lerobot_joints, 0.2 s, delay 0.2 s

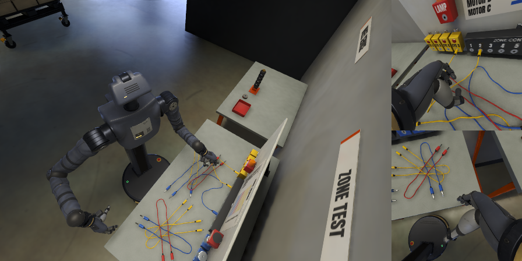R joints -25 50 29 116 74 -85 35, 346 -385 137, -28 58 -77, 85 -23 -48, 96, tips 15 -12 123, 21 106 124, 4 106 125, -13 107 122, -28 104 102. L joints 2 14 -7 124 -13 -94 67, 481 279 119, 25 -17 -95, -57 -82 -1, 15, tips 17 -26 107, 17 -68 108, 6 -43 74, -10 -40 66, -21 -39 60. Torso joints 813. Base. Camera 712 -247 1311, -36 45 -82, 67 74 11
{"right_j1.pos": -24.8, "right_j2.pos": 49.8, "right_j3.pos": 29.3, "right_j4.pos": 115.7, "right_j5.pos": 74.4, "right_j6.pos": -84.9, "right_j7.pos": 35.3, "right_grip.pos": 100, "right_thumb_x.pos": 15.0, "right_thumb_y.pos": -12.1, "right_thumb_z.pos": 123.1, "right_index_x.pos": 21.1, "right_index_y.pos": 105.7, "right_index_z.pos": 124.2, "right_middle_x.pos": 4.0, "right_middle_y.pos": 106.4, "right_middle_z.pos": 125.3, "right_ring_x.pos": -12.5, "right_ring_y.pos": 106.8, "right_ring_z.pos": 121.6, "right_little_x.pos": -28.2, "right_little_y.pos": 104.4, "right_little_z.pos": 102.2, "left_j1.pos": 2.2, "left_j2.pos": 14.3, "left_j3.pos": -7.0, "left_j4.pos": 124.3, "left_j5.pos": -12.7, "left_j6.pos": -94.2, "left_j7.pos": 67.2, "left_grip.pos": 16, "left_thumb_x.pos": 16.9, "left_thumb_y.pos": -25.5, "left_thumb_z.pos": 106.6, "left_index_x.pos": 17.1, "left_index_y.pos": -68.1, "left_index_z.pos": 107.9, "left_middle_x.pos": 5.9, "left_middle_y.pos": -43.0, "left_middle_z.pos": 73.7, "left_ring_x.pos": -9.6, "left_ring_y.pos": -39.9, "left_ring_z.pos": 65.8, "left_little_x.pos": -21.1, "left_little_y.pos": -39.2, "left_little_z.pos": 59.6, "t1.pos": 813.5, "forward.pos": 0.0, "left.pos": 0.0, "turn_left.pos": 0.0}

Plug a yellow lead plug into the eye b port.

{"right_j1.pos": -24.8, "right_j2.pos": 49.8, "right_j3.pos": 29.3, "right_j4.pos": 115.7, "right_j5.pos": 74.4, "right_j6.pos": -84.9, "right_j7.pos": 35.3, "right_grip.pos": 100, "right_thumb_x.pos": 14.9, "right_thumb_y.pos": -12.0, "right_thumb_z.pos": 123.1, "right_index_x.pos": 21.1, "right_index_y.pos": 105.6, "right_index_z.pos": 124.3, "right_middle_x.pos": 3.9, "right_middle_y.pos": 106.3, "right_middle_z.pos": 125.3, "right_ring_x.pos": -12.6, "right_ring_y.pos": 106.7, "right_ring_z.pos": 121.6, "right_little_x.pos": -28.2, "right_little_y.pos": 104.3, "right_little_z.pos": 102.2, "left_j1.pos": 1.1, "left_j2.pos": 22.2, "left_j3.pos": -10.3, "left_j4.pos": 120.1, "left_j5.pos": 5.5, "left_j6.pos": -80.2, "left_j7.pos": 50.5, "left_grip.pos": 15, "left_thumb_x.pos": 17.0, "left_thumb_y.pos": -25.4, "left_thumb_z.pos": 106.6, "left_index_x.pos": 17.0, "left_index_y.pos": -67.4, "left_index_z.pos": 107.5, "left_middle_x.pos": 5.8, "left_middle_y.pos": -43.1, "left_middle_z.pos": 73.9, "left_ring_x.pos": -9.6, "left_ring_y.pos": -39.8, "left_ring_z.pos": 65.8, "left_little_x.pos": -20.9, "left_little_y.pos": -39.3, "left_little_z.pos": 59.6, "t1.pos": 813.7, "forward.pos": 0.0, "left.pos": 0.0, "turn_left.pos": 0.0}
